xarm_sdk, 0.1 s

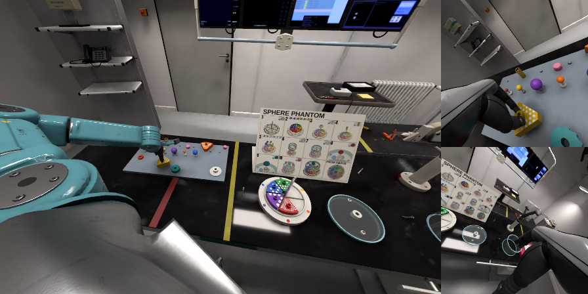R 341 -356 427, 0 0 -100, 100 0 0, 96, tips 15 -12 123, 21 106 124, 4 106 125. L 288 577 64, -1 0 -100, -31 -95 0, 3, tips 16 -33 125, 16 -58 126, 7 -44 67. Base. Head 39 42. Camera 94 53 566, 58 47 -67, 63 -77 0
right.set_servo_cartesian([340.7, -356.0, 426.7, -180.0, 0.0, 90.0])
right.set_gripper_position(850)
right.move_thumb(15.0, -12.0, 123.1)
right.move_index(21.2, 105.6, 124.3)
right.move_middle(4.0, 106.3, 125.3)
left.set_servo_cartesian([288.1, 576.6, 63.6, 179.9, 0.3, -18.3])
left.set_gripper_position(22)
left.move_thumb(15.7, -33.4, 124.8)
left.move_index(16.1, -57.7, 126.0)
left.move_middle(6.7, -44.1, 67.4)
base.move(0.0, 0.0, 0.0)
head.move(39.4, 41.9)

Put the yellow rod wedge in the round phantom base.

right.set_servo_cartesian([340.6, -356.2, 426.7, -180.0, 0.0, 90.0])
left.set_servo_cartesian([297.1, 559.4, 80.6, 179.9, 0.3, -23.3])
left.set_gripper_position(0)
left.move_thumb(16.1, -38.6, 123.3)
left.move_index(16.9, -52.2, 124.5)
left.move_middle(6.7, -44.1, 67.2)
base.move(-0.1, 0.0, 0.0)
